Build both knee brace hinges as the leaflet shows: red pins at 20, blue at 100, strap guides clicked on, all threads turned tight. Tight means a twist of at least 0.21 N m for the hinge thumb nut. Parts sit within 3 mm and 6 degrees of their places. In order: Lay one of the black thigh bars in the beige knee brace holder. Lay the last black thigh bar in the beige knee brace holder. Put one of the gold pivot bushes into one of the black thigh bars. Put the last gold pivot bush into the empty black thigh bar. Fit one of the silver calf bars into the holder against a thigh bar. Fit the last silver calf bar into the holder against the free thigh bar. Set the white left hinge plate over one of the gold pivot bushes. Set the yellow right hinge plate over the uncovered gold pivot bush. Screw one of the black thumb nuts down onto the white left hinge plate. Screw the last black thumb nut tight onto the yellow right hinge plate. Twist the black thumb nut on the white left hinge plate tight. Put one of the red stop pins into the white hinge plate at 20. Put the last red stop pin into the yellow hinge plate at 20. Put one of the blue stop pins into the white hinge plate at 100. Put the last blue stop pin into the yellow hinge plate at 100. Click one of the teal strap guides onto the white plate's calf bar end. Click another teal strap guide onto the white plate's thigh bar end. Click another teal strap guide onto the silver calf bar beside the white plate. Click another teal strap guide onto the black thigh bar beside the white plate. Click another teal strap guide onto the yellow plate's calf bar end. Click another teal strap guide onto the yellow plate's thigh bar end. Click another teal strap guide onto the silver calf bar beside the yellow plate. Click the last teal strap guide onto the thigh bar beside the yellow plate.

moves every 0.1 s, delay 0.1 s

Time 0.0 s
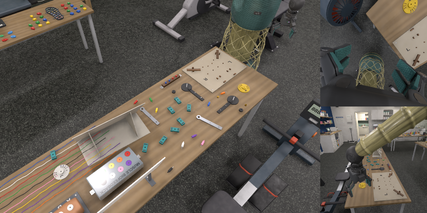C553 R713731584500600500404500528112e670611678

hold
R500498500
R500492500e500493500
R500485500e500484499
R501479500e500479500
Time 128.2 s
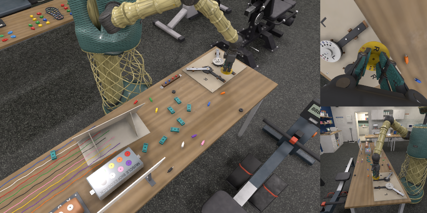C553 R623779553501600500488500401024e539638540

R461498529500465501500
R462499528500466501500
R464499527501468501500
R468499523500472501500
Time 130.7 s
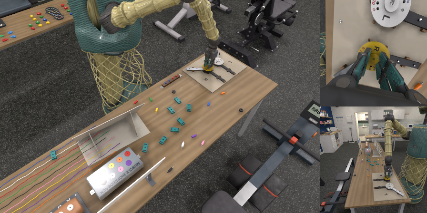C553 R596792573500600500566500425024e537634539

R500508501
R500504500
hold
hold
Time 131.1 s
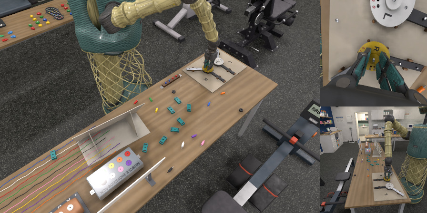C553 R596795573500600500566500425024e538636540

R500501500500500500515
hold
hold
hold
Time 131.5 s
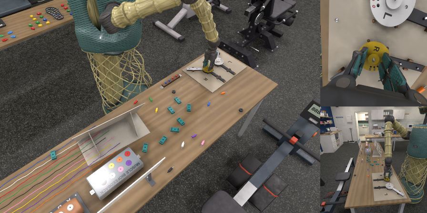C553 R596795573500600500566500425040e539636541

hold
hold
R499493500
R499486500
R500475499
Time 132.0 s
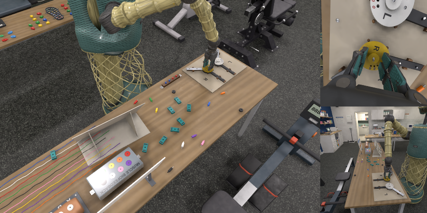C553 R596793573500600500566500425040e538636540

R501470497500499501506
R506473489500497501500
R510482480500495500500
R517491467500493500500
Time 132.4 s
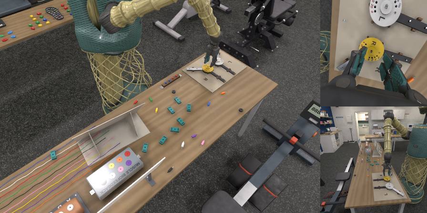C553 R597782570500600500568500427046e533629536

R521497456500490500500
R524500449501489500500e495521454
R526500446500488500500e494524454
R527500444500487500500e494525460
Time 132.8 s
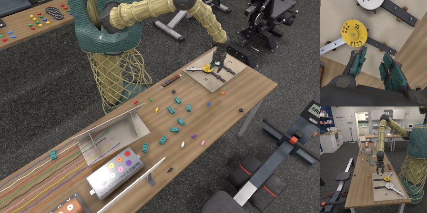C553 R607780550500600500578500438046e530634520

R527500445500487500500e494524465
R526500446500488499500e495525469
R526500446500488499500e495525472
R526500445500488499500e497527476
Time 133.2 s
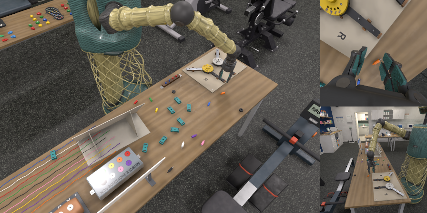C553 R618780525499600501589501454046e528645503

R527500445499488499500e498528479
R527500446499487499500
R527499446500487499500
R526500446500488499500
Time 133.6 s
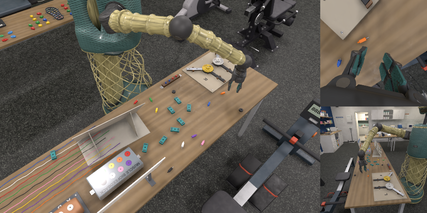C553 R629780500499600501596501473046e526658494

R525501448499489499500
R522502456499490499500
R518505466499492499500
R512515479499494500500
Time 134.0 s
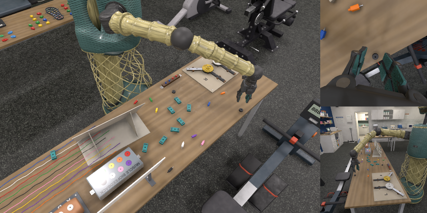C553 R638781478499600501599501488046e529673492

R507523490
R504522497499499499500
R501515501
R500506502
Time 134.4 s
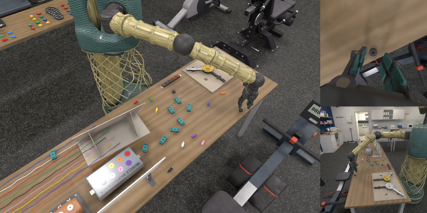C553 R641790473500600500600500492046e532684494

hold
hold
hold
hold
hold
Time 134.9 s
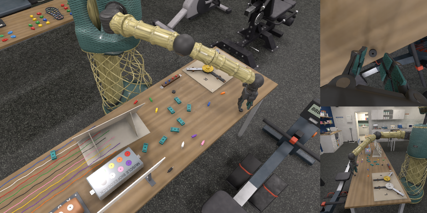C553 R641791473500600500600500492046e533685494

R499505501
R498512501500500500492
R498519501
R499522501
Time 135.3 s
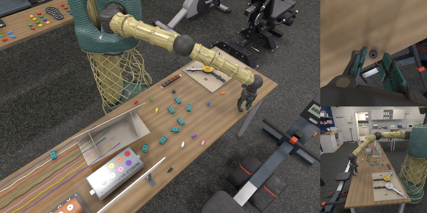C553 R641794473500600500600500492038e533686494

R499519501e501516500
R499513500
R500506500
hold
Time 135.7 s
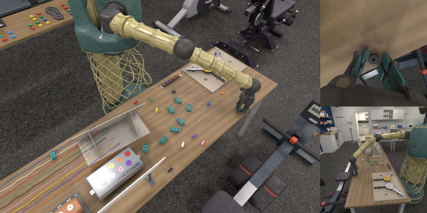C553 R640802473500600500600500492038e533693495

hold
R500499500500500500462
R499499500
hold
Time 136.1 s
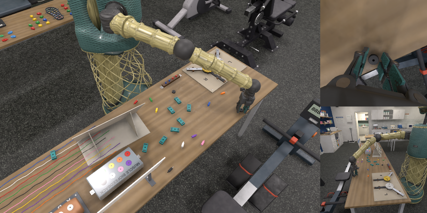C553 R640802473500600500600500493028e534693495

hold
hold
hold
R500494501
R500486501
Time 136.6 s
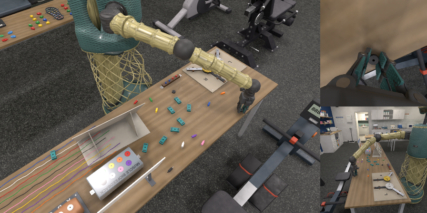C553 R640802473500600500600500493024e533693495

R499473503500499500500
R498463507500497500500
R497460516500492500500
R494464526500488500500
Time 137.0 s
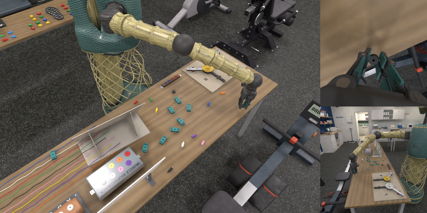C553 R640790476500600500600500496024e532684493

R492474538500482501500
R490485548500477501500e496476501
R488494556500474501500e497482502
R487497559501472500500
